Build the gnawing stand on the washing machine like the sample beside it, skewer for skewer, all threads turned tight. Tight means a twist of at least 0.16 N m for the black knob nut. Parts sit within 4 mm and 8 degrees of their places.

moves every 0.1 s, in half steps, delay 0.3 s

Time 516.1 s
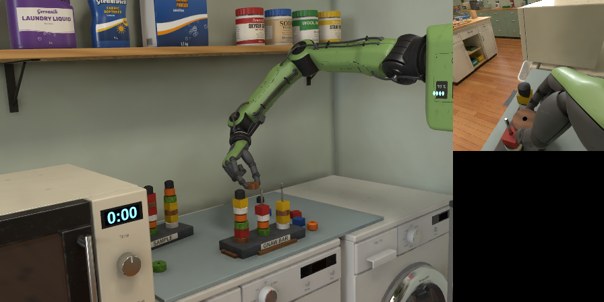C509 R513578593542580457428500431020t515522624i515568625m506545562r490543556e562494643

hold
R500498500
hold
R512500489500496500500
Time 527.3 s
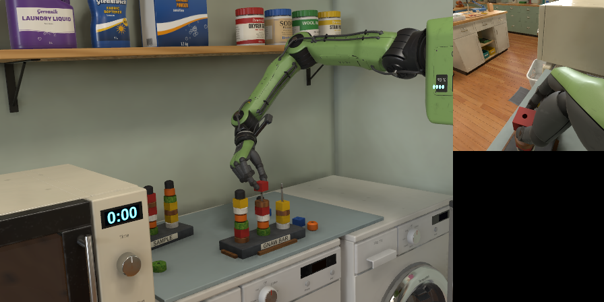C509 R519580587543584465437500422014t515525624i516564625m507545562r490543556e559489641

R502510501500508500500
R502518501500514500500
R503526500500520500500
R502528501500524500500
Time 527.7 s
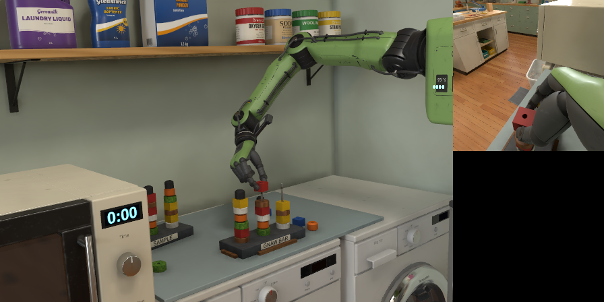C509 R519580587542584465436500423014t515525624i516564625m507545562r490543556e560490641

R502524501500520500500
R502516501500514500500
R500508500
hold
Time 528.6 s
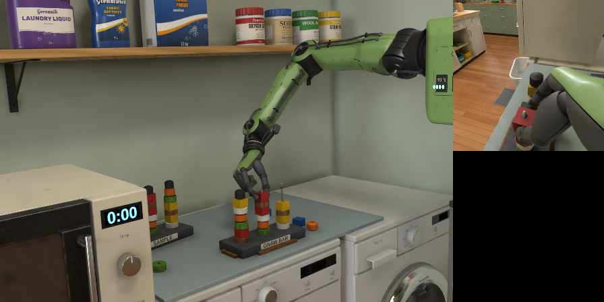C509 R519587587535584457422500437014t515525624i516564625m507545562r490543556e565496646

R501500498t500498500i500501500
Rt500497500i500502500
R501492498500492500500t500497500i500504500
R498476499500480500500t500493500i500510500m500499503r500499502
R496468499500474500500t500489500i500515500m500499507r500499505
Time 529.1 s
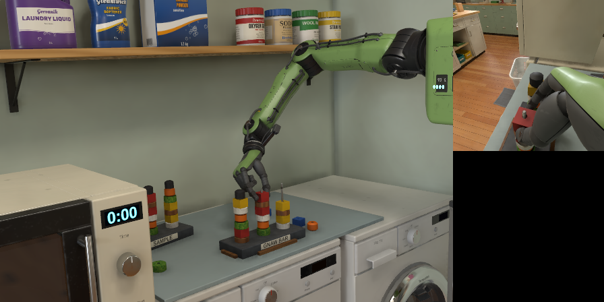C509 R519587587535584457422500437017t515523624i515565626m507545562r490543556e565496646

R494468498500476500500t500492500m500498507r500499505
R490472505497484503500m500499507r500499506
R484480513495494506500m500500505r500499505
R475490520492508509500r500499504
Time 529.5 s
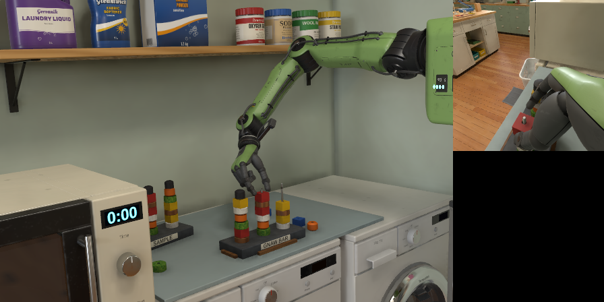C509 R519583587539584462431500428028t515517624i515575626m507544565r490542558e562492643

R465500523490522515500m500501502
R456508518489534519500
R447512510486544525500r500500501
R443514499485550527500
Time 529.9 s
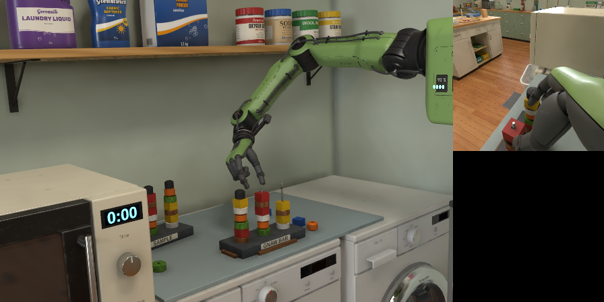C509 R514579590535584459432493427035t515512624i515582626m507543573r490541565e562492643

R441518489487554528500
R439518482488556526500
R437518475488558526500
R432516468490560523500
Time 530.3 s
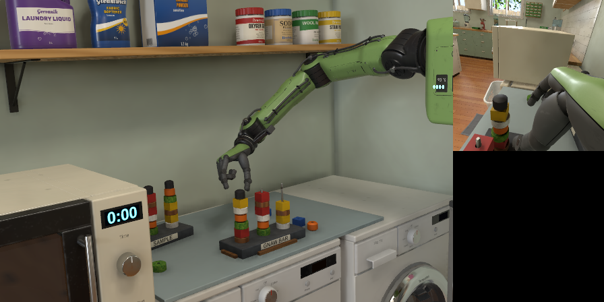C509 R502581591504583444415473454035t515512624i515582626m507544574r490540566e573505651

R425516462493564518500
R416520454495562509500
R408524445497560497500
R404528434497552485500
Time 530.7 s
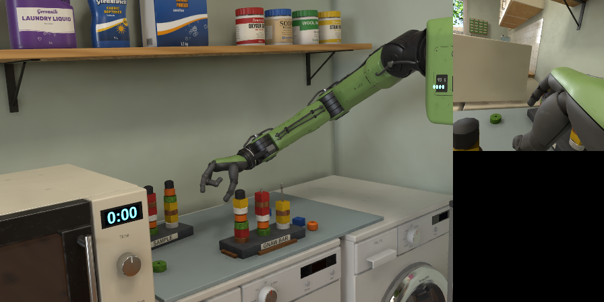C509 R488584587469577444411456490035t515512624i515582626m507544574r490540566e584532648

R408534426497540473500
R423544424496530465500
R440552422493522462500
R456556428492514464500
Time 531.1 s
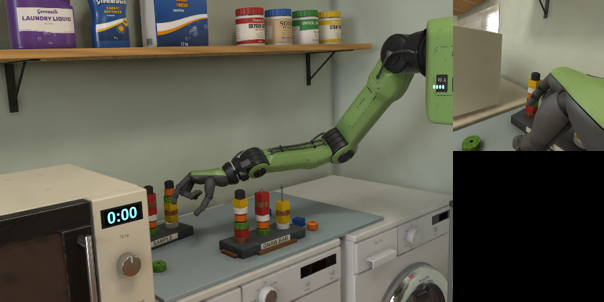C509 R467591574450577461414461533035t515512624i515582626m507544574r490540566e581561621

R470554437493510468500
R479546448494508474500
R487534460494506479500
R495520475496504486500
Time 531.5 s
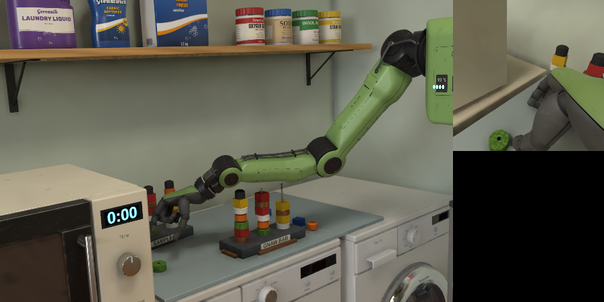C509 R455603558466587463413486547035t515512624i515582626m507544574r490540566e565563590

R498508490
hold
hold
hold
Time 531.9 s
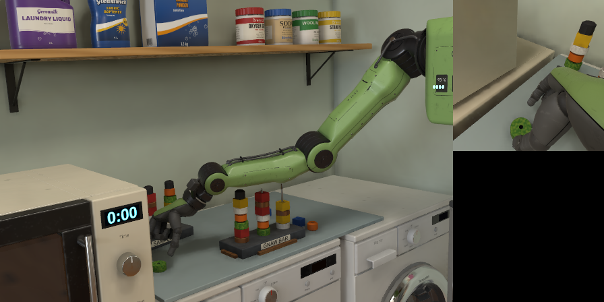C509 R453609550477589461414500550035t515512624i515582626m507544574r490540566e557557577

R498510499500498500500t500505500i500495500
R497524495500496500500
R497532495500496500500
R498534499500496500500t500504500i500494500
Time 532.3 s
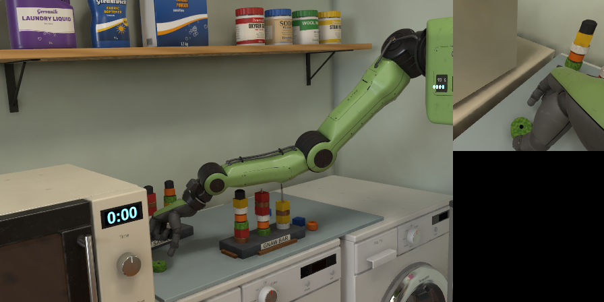C509 R453610550477589460414500550035t515513624i515582626m507544574r490540566e556557577

R500526500t500504500i500494500
R502518501i500494500
R500508500t500504500i500493500
Rt500504500i500493500
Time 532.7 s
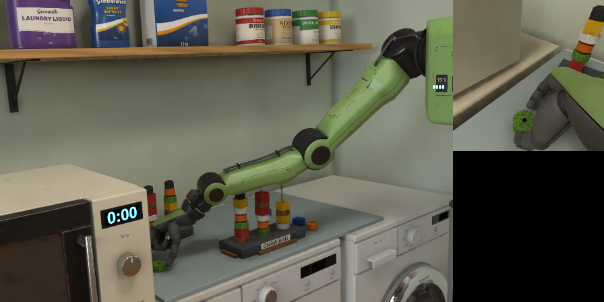C509 R452616549478589460412500548028t515517624i515576626m507544574r490540566e554555574

Rt500504500i500493500
Ri500495498
Rt500510498i501489497m500500498r500500498
Rt501517496i502484495m500500497r500500497
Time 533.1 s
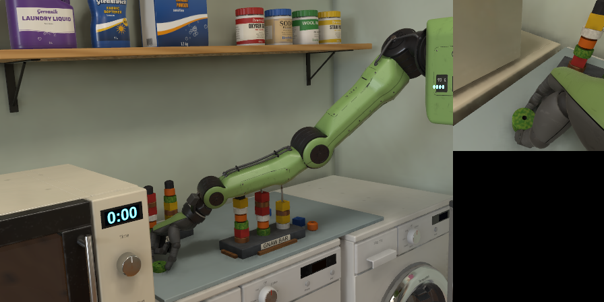C509 R453618549478589460412500548020t515521625i515568626m507544574r490540566e554553573

Rt501519495i502484495
Rt501519495i503482495m500500497r500500497
Rm500500497r500500497
Rm500500497
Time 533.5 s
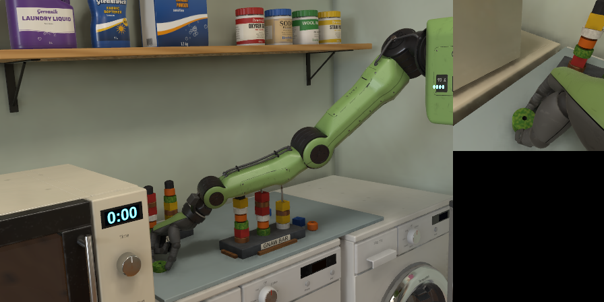C509 R453618549478589460412500548018t515522624i515567625m507544572r490541564e554554573

Rm500500497r500501497
R500496500
R503474500500502500500m500500497r500501497
R508450497
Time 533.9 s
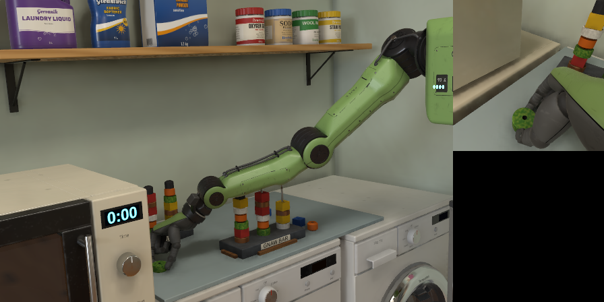C509 R453618549478589460412500548018t515523624i515567626m507544568r490541561e554554573

R525436490500500503500m500500497r500501497
R544434482502496504500
R565434477503492505500
R579430473502490507500m500501499r500501500
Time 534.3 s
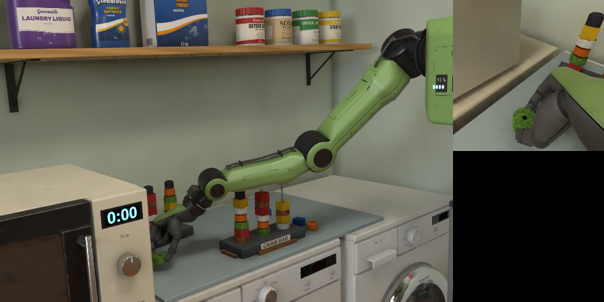C509 R454611548478589460413500549018t515523624i515567626m507544565r490542558e556556576

R583434471502488507500
R580438471500488506500
R568448476499490504500
R553462482500494503500
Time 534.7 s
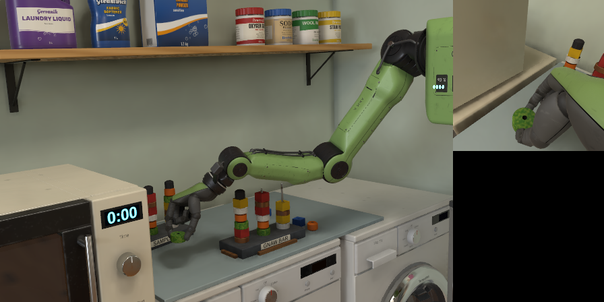C509 R468596544476589460410495544018t515523624i515567626m507544563r490543556e568566583

R532476488
R512490492500498500500
hold
hold
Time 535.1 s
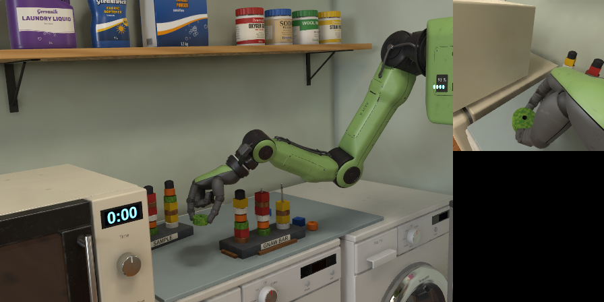C509 R482586541475588459408492538018t515523624i515567626m507545563r490543556e576571588

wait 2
B500500499
B500500492
B500500478
B500500463
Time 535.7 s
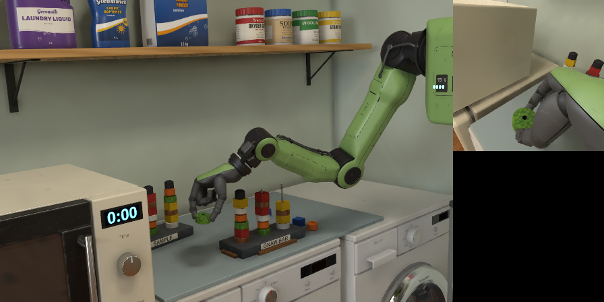C509 R482586540476588459408492538018t515523624i515567626m507545563r490543556e577571587

R500500503 B500500450
R502500504 B500500440
B500500433
B500500428
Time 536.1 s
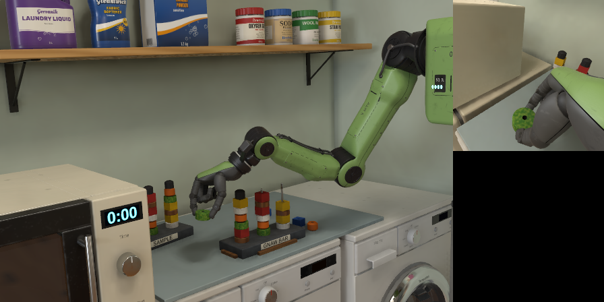C509 R482586550473588461410492543018t515523624i515567626m507545563r490543556e579571592

R500500500 B500500427
B500500429
B500500434
B500500442
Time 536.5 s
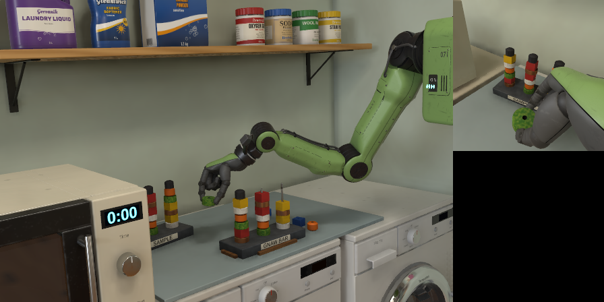C509 R485586584466588467420492560018t515523624i515567626m507545563r490543556e589571605

B500500453
B500500465
R500498497 B500500479
hold
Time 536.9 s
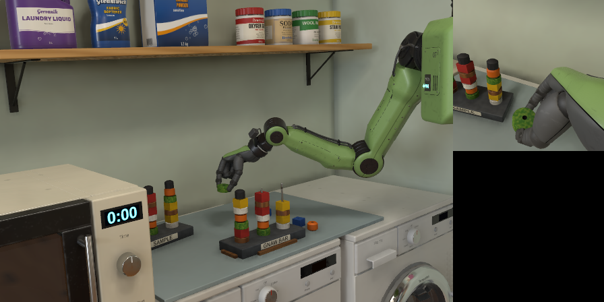C509 R496586617460588474434492575018t515523624i515567626m507545563r490543556e601571617

R497500497
hold
hold
hold
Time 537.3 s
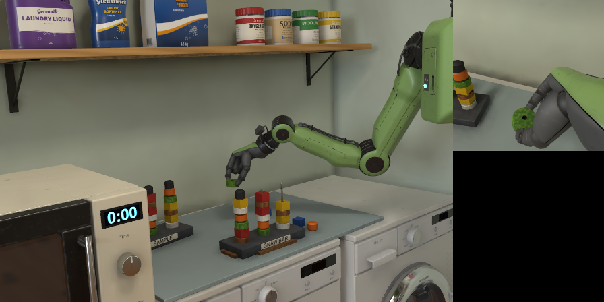C509 R501586628458588477440492579018t515523624i515567626m507545563r490543556e606571620

R525492487
R550486472500498497500
R575480462500496497500
R589476455500496497500
